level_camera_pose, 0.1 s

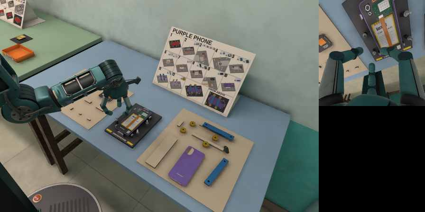R -132 642 656, 0 100 -1, -1 -1 -100, 48, tips 0 -33 153, 28 16 152, -27 16 152. Base. Camera 719, 4 68 73, 100 -6 0
R467660414500600499499499400048t500500500i500500500m500500500 B500500500

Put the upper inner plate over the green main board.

R461660426500600500513500401056t500496500i504503500m496503500
